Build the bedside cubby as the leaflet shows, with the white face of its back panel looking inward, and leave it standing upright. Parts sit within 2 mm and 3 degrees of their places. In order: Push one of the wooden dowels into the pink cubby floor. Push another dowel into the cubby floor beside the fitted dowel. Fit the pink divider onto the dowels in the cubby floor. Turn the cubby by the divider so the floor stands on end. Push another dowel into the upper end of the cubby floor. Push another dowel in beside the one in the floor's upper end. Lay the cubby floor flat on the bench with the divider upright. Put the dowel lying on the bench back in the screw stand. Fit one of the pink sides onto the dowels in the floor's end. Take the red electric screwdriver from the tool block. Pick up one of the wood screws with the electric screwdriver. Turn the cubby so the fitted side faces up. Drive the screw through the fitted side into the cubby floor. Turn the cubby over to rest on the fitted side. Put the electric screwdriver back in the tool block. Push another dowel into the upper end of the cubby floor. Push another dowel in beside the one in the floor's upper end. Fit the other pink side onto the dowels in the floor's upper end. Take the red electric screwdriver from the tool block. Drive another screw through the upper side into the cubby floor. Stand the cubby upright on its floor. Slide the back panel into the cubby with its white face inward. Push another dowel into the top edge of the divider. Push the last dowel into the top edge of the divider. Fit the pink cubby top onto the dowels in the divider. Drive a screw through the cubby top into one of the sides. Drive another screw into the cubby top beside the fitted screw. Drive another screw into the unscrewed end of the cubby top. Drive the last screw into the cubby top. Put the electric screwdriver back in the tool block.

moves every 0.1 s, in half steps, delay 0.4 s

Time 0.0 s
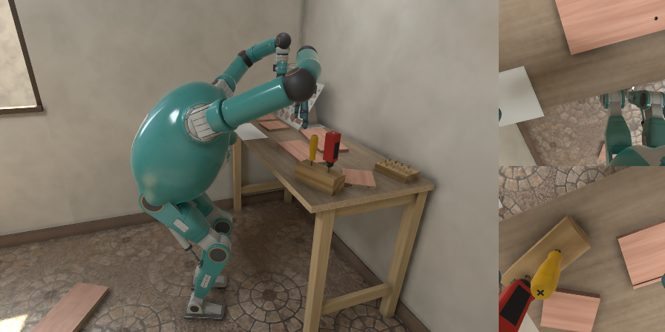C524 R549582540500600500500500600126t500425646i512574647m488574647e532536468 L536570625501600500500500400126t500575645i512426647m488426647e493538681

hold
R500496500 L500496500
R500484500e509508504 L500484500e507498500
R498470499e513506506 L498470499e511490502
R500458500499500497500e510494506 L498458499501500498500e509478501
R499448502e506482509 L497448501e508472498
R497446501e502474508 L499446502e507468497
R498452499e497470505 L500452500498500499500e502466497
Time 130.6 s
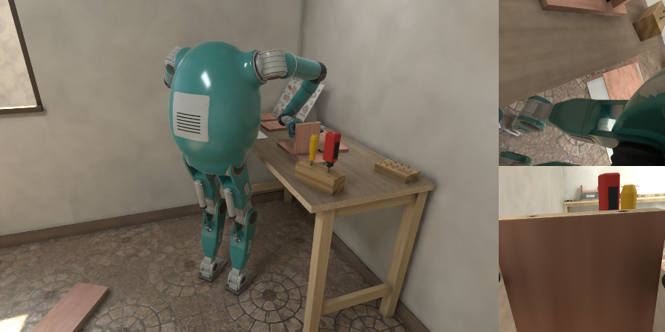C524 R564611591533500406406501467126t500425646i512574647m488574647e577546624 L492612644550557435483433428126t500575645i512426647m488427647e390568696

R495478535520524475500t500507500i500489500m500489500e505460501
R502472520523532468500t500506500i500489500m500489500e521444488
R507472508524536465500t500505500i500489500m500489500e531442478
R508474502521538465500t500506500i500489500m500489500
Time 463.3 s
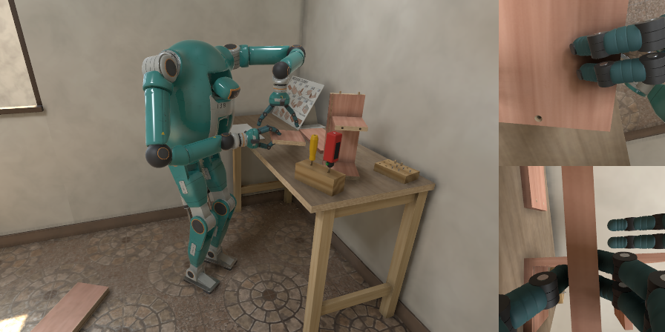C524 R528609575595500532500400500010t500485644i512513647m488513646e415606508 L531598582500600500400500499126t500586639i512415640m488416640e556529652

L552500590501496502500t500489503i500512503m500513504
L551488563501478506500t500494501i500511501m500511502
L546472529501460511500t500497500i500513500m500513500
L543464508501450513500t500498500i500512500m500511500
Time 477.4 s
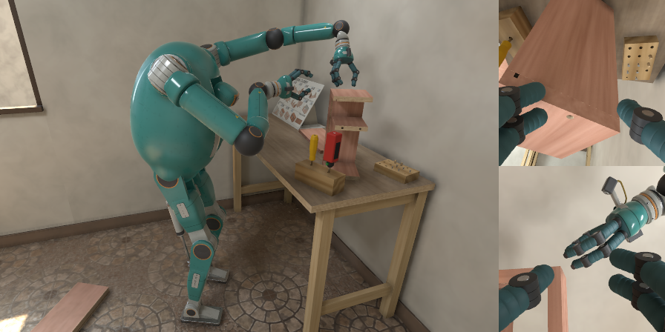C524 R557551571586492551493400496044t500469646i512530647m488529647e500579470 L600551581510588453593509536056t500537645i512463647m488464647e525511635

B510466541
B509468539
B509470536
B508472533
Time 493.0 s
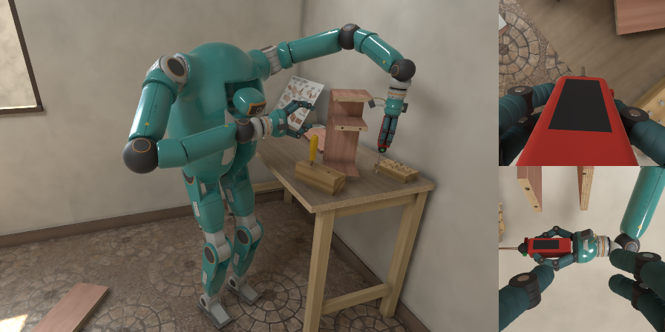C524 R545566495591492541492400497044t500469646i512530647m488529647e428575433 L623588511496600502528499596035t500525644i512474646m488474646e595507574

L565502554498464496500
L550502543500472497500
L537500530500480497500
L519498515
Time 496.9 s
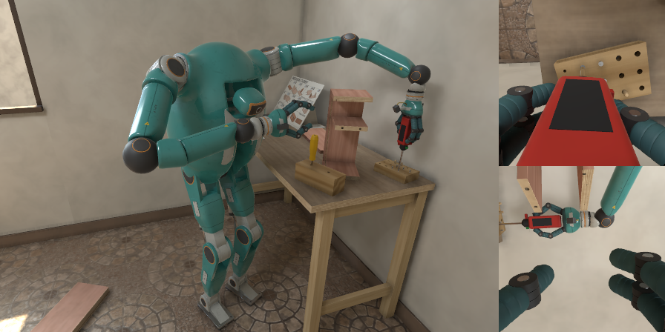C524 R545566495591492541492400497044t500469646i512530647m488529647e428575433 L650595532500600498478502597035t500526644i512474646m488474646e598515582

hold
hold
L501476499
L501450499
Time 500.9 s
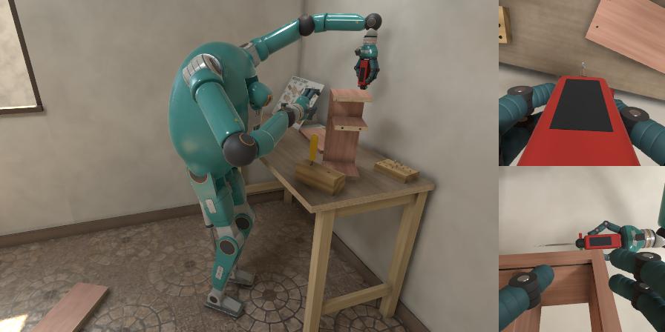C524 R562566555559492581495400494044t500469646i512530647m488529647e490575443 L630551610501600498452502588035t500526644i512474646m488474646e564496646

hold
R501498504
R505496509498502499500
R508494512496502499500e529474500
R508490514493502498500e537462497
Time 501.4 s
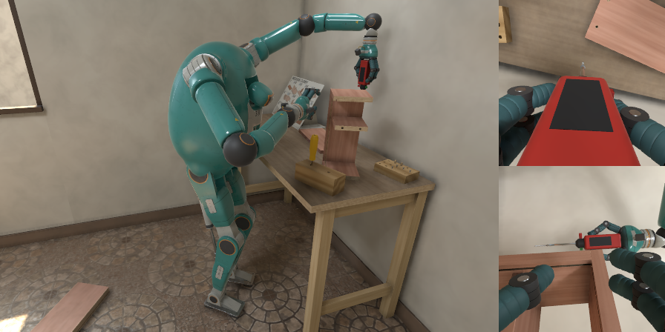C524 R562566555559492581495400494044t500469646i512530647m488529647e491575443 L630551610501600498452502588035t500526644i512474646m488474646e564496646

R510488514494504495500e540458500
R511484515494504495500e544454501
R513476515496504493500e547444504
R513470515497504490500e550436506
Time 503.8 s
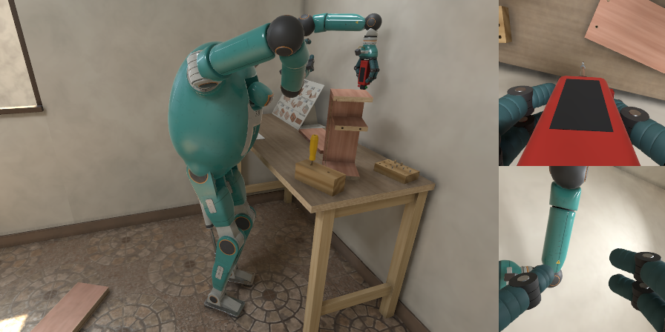C524 R554520565535455582454416473044t500469646i512530647m488529647e519504457 L630551610501600498452502588035t500526644i512474646m488474646e564496646

hold
hold
hold
R499500498
hold
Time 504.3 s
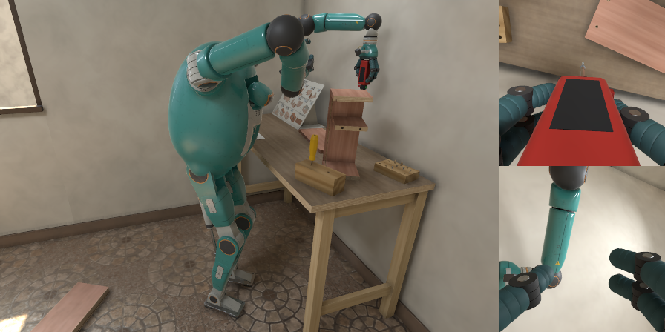C524 R554520565535455582454416473044t500469646i512530647m488529647e519504457 L630551610501600498452502588035t500526644i512474646m488474646e564496646

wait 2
R504500499
R519500494498504499500
R541502483494508494500
R567502472491512490500
R591502456488518489500e489494491
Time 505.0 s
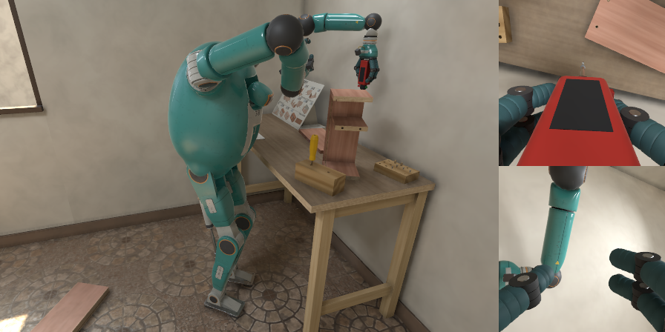C524 R554520565535455582454416473044t500469646i512530647m488529647e518504457 L630551610501600498452502588035t500526644i512474646m488474646e564496646

R609498438484524490500e486490489
R619494422482528489500e483492484
R625492404480532489500e482496482
R623482390481534491500e478494484
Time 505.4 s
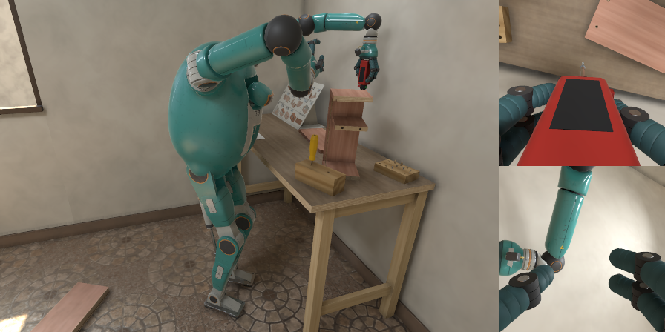C524 R568521559540458581446417483044t500469646i512530647m488529647e517504455 L630551610501600498452502588035t500526644i512474646m488474646e564496646

R615480377481534493500e481496485
R600476376484534494500
R583478381486532496500
R563476397491526497500
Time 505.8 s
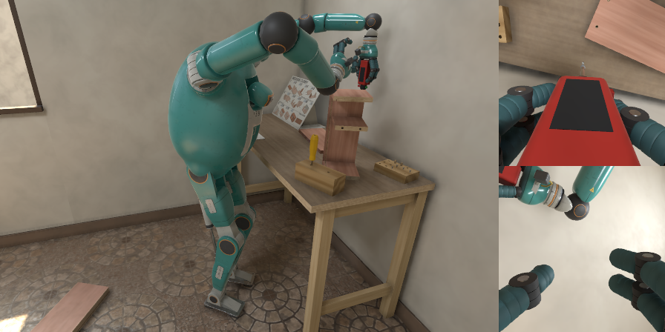C524 R596519539555466576439421509044t500469646i512530647m488529647e513502452 L630551610501600498452502588035t500526644i512474646m488474646e564496646

R543480420493520498500
R525488453496514499500
R509494481
R501500496500502500500
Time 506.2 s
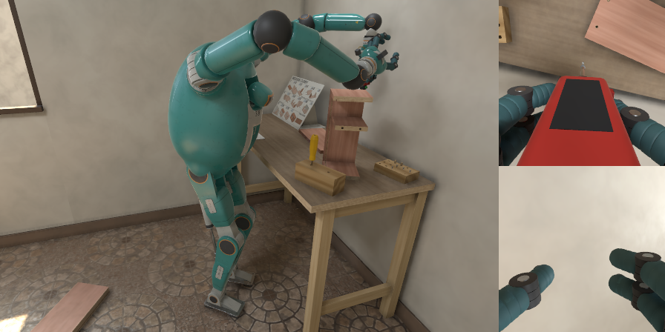C524 R617514511571471564441426532044t500469646i512530647m488529647e510502449 L630551610501600498452502588035t500526644i512474646m488474646e564496646

hold
hold
hold
Re498512494
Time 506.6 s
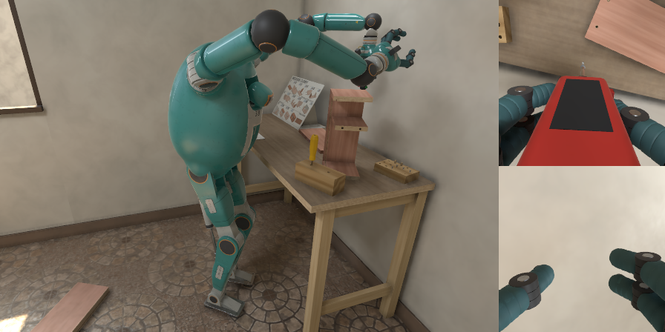C524 R619513506574472562442427536044t500469646i512530647m488529647e509502448 L630551610501600498452502588035t500526644i512474646m488474646e564496646

R501500502e495528485
Re494538481
Re496542478
Re494538481
R498502501e495540485
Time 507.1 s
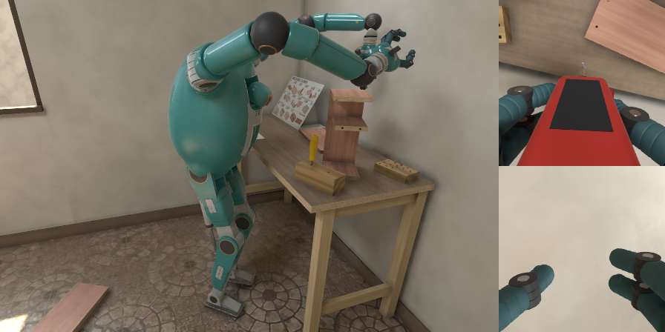C524 R619513507574472562442427536044t500469646i512530647m488529647e508504447 L630550610501600498452502588035t500526644i512474646m488474646e564496646

Re494538487
R498500501e497538490
Re499542490
R499502502e497538490
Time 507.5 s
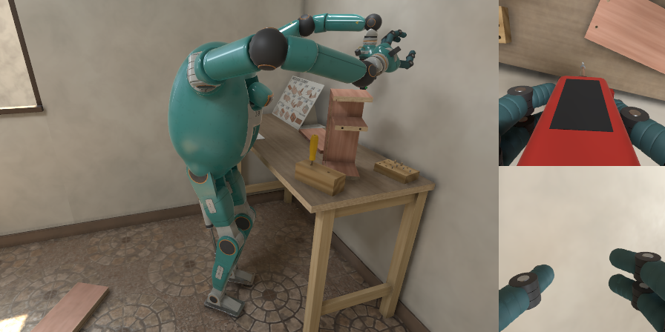C524 R619513507574472561442427536044t500469646i512530647m488529647e507513443 L630551610501600498452502588035t500526644i512474646m488474646e564496646

R494512506500504506500e493534490
R488520510501506510500
R486526508502508512500
R486530510502508514500
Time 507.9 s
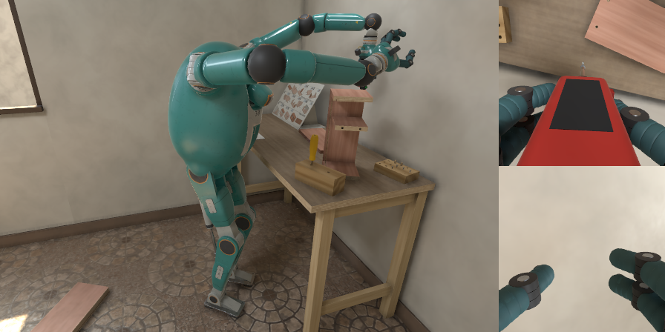C524 R619513507574472561442427536044t500469646i512530647m488529647e507522441 L630551610501600498452502588035t500526644i512474646m488474646e564496646

R486528510502508514500 Lt500457477i500541478
R480542517503506518500
R471562521504506526500
R467576521505504532500
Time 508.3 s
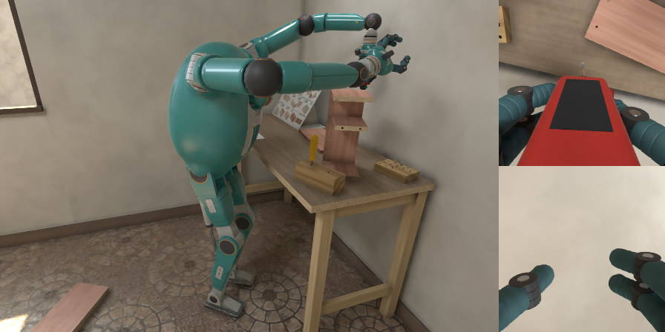C524 R616519509580478557451421538044t500469646i512530647m488529647e504529438 L630551610501600498452502588035t500526644i512474646m488474646e564496646

R463590517507496536500
R462600518509486537500
R467590516509480531500
R475572514509476522500
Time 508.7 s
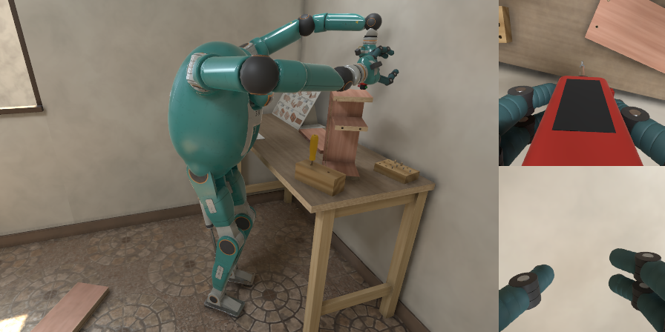C524 R609534514584494554470412537044t500469646i512530647m488529647e502523437 L630551610501600498452502588035t500526645i512475646m488474646e564496646

R480566508508476519500
R481570506508472519500e482648518
R481574506512464517500e492644536
R480576508515456516500e504622549
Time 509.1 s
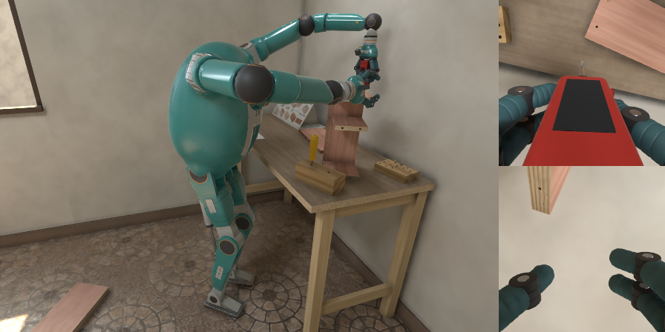C524 R603551517576506564484405528044t500469646i512530647m488529647e498537435 L630551610501600498452502588035t500526645i512475646m488474646e564496646

R481578512517452514500
R482574516516452512500
R484570515514456512500
R486556515511462509500
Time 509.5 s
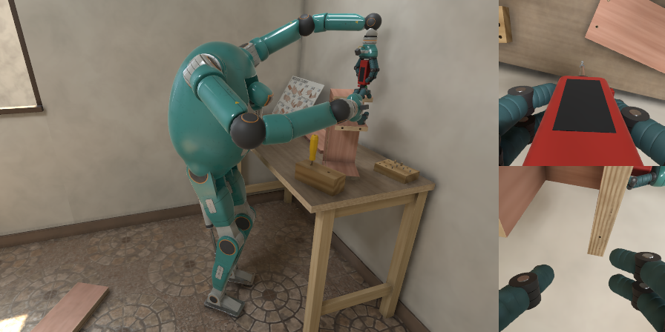C524 R598569519552509585492401515044t500469646i512530647m488529647e496567442 L630551610501600498452502588035t500526645i512475646m488474646e564496646

R489542512508470506500
R492530509506480505500
R497514503
hold
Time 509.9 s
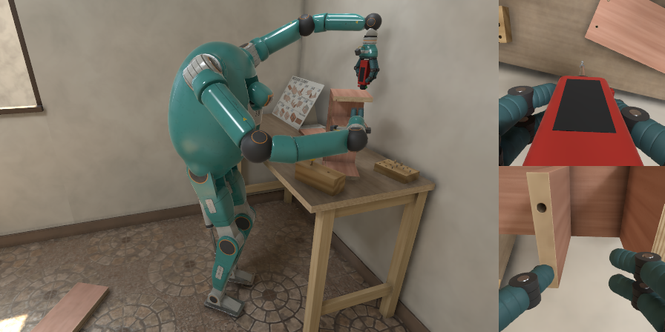C524 R593583522524502597497400502044t500469646i512530647m488529647e505577453 L630551610501600498452502588035t500526645i512475646m488474646e564496646

R500500500500500500500
hold
hold
hold
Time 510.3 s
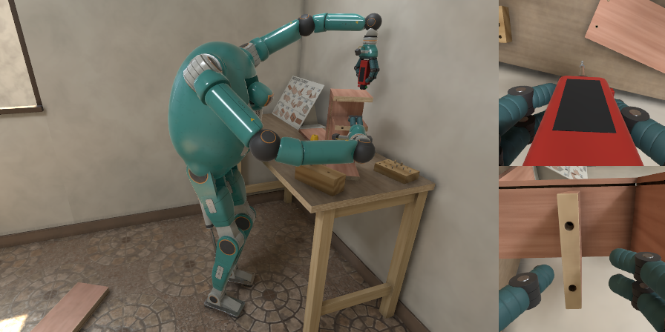C524 R593586523518500598499400500044t500469646i512530647m488529647e508577457 L630551610501600498452502588035t500526645i512475646m488474646e564496646

R499510517501498502500t500505500i500495500m500495500
R497518532499498504500
R500514534t500505500i500495500m500495500
R502506529t500505499i500496499m500496499
R504502526t500515495i500488497m500488497
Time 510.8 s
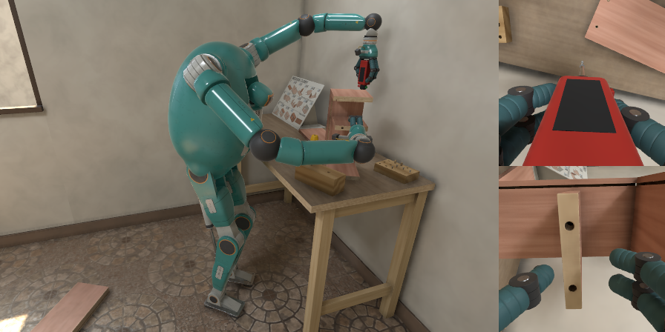C524 R593586524517500599499400500042t500470646i512529647m488529647e509578458 L630551610501600498452502588035t500526645i512475646m488474646e564496646

R504500526t500505499i500496499m500496499
R505500538t500497501i500501501m500502501
R507500552
R511500564
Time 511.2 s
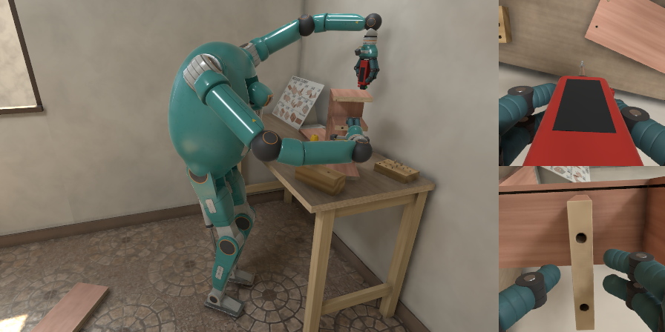C524 R593588531517501599501400500030t500476645i512524646m488523646e510579461 L630551610501600498452502588035t500526645i512475646m488474646e564496646

R511500565
R509500558500500500500
R507500544
R503500522
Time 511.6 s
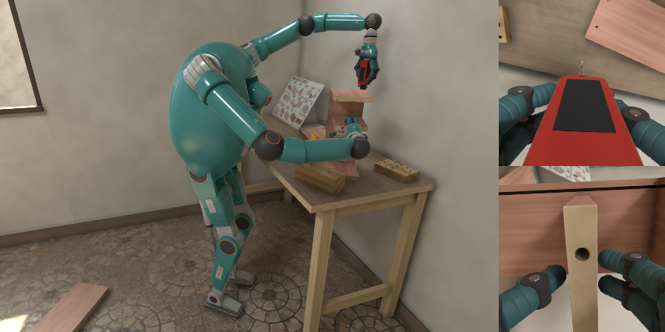C524 R594588540517501599501400500028t500477645i512522647m488522646e513580465 L630551610501600498452502588035t500526645i512475646m488474646e564496646

hold
R500500500
R500500500
hold
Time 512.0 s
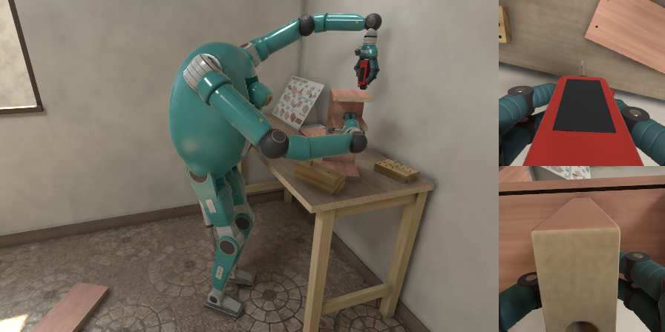C524 R596588552516500599500400500030t500476645i512522647m488523647e516581470 L630551610501600498452502588035t500526645i512475646m488474646e564496646

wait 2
Rt500503500i500496500m500496500
Rt500504500i500495500m500495500
Rt500504500i500495500m500495500
Rt500504500i500495500m500495500
Rt500504500i500495500m500495500
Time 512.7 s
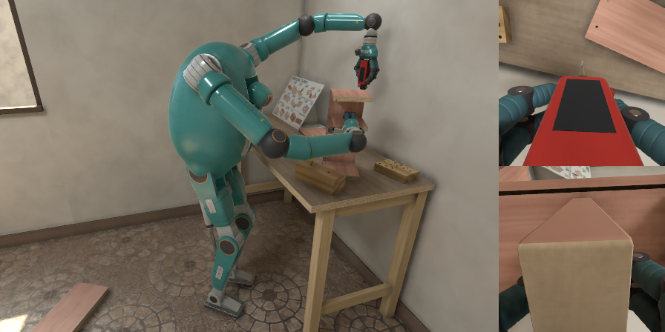C524 R596588552516500599500400500027t500477645i512521647m488521647e516581470 L630551610501600498452502588035t500526645i512475646m488474646e564496646

Rt500504501i500499500m500495500
Rt500504500m500500499
Rt500505500m500501499
Rt500508497i500492497m500492497
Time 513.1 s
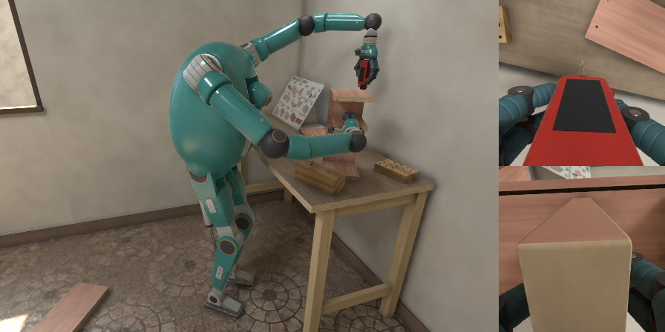C524 R596588552517500599500400500017t500482645i512517647m488517647e516581470 L630551610501600498452502588035t500526645i512475646m488474646e564496646

Rt500525487i500477490m500476490
Rt500538473i500464481m500464481
Rt500541467i500462477m500462477
Ri500463478m500462478
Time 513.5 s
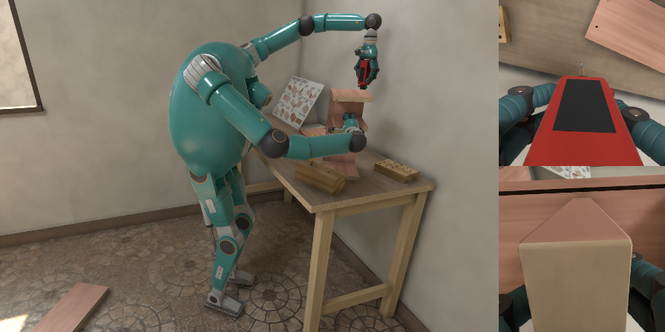C524 R596588552516500599500400500012t500486645i512516646m488515646e516581470 L630551610501600498452502588035t500526645i512475646m488474646e564496646

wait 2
Rt500540469 L486472481500516500500
L471444461502536501500
L461424447502548501500
L455422441502552501500
L452418439502554501500
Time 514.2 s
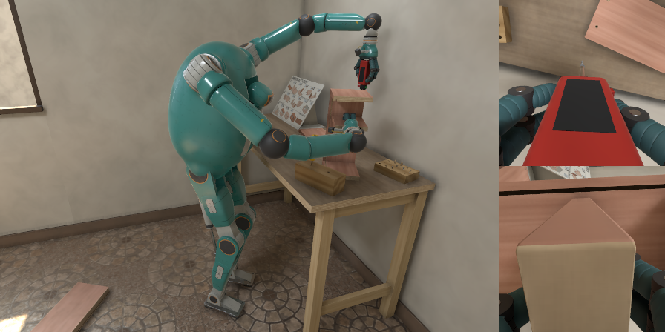C524 R596588552516500599500400500011t500487644i512515646m488515646e516581470 L630550610500600498453502588035t500526645i512475646m488475646e563495646

L452420439502556501500
L454424437501556502500
L454426437500554500500
L453432435500554500500
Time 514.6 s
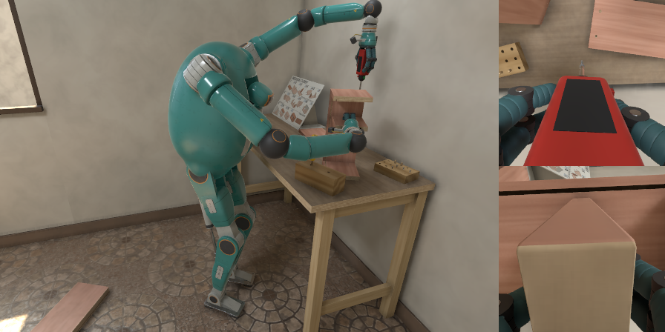C524 R596588552517500599500400500011t500487644i512515646m488515646e516581470 L620532597500600500493500600035t500526645i512475646m488475646e561488641

L453442435499552502500
L459458439499546502500
L465470446496540501500
L472480456496532501500
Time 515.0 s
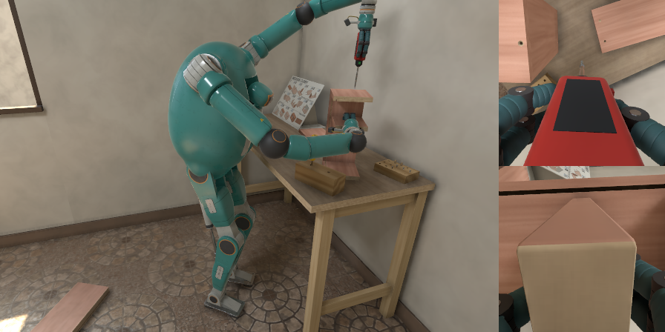C524 R596588552516500599500400500011t500487644i512515646m488515646e516581470 L611518585500600501530499595035t500526645i512475646m488475646e559482632

L480488468496522501500
L488494483499512502500
L496496495
hold
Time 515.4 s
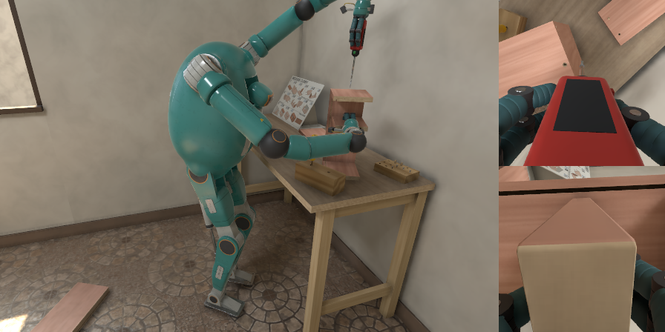C524 R596588552517500599500400500011t500487644i512515646m488515646e516581470 L601510571499600499562501578035t500526645i512475646m488475646e558479625

hold
hold
L500508494501500498500
L500518487503500495500
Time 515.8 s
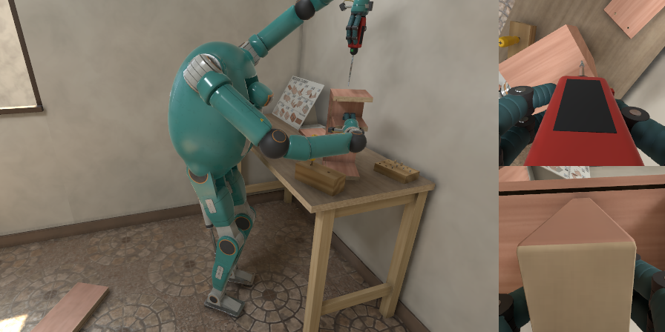C524 R596588552516500599500400500011t500487644i512515646m488515646e516581470 L600509569497600499566503575035t500526645i512475646m488475646e558479624

L500520487501500496500e499498502
L500514494501500498500
L499506498
hold
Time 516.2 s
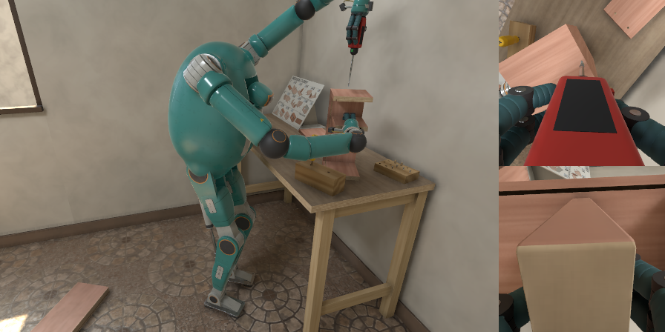C524 R596588552517500599500400500011t500487644i512515646m488515646e516581470 L600510568499600500566501575035t500526645i512475646m488475646e559480624

L502506499500500500500
hold
Lt500456476i500539480
L501504502
